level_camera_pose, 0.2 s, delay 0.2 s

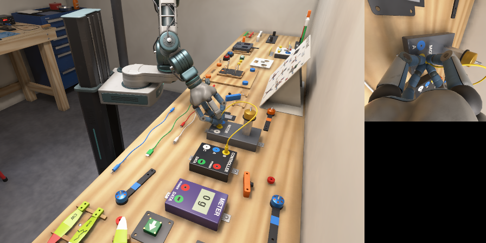R 142 503 779, 55 79 -25, 24 -44 -87, 6, tips 0 -12 156, 16 0 156, 0 14 156, -9 0 155. Base. Camera 570, 0 55 84, 100 -1 0
R535626445555579475524456413006t500500500i500500500m500500500r500500500 B500500500

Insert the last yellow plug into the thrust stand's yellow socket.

R536630445555580475524456413000t500521486i468500477m500468477r532500476
